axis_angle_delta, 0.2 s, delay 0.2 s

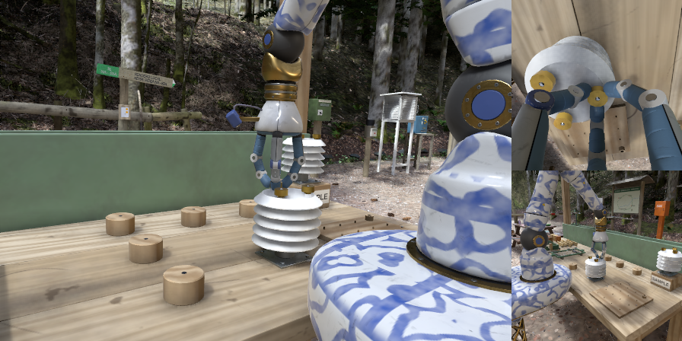R 423 8 137, 0 0 -100, 74 -67 0, 17, tips 0 -15 146, 16 8 146, -14 9 147. Camera -109 438 266, 80 -57 -16, -58 -82 4

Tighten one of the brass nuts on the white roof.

position: 0.2 -0.2 0.0; gripper: 0.2; thumb: 0.0 1.9 -1.0; index: -2.4 -1.3 -1.7; middle: 2.5 -1.5 -1.8
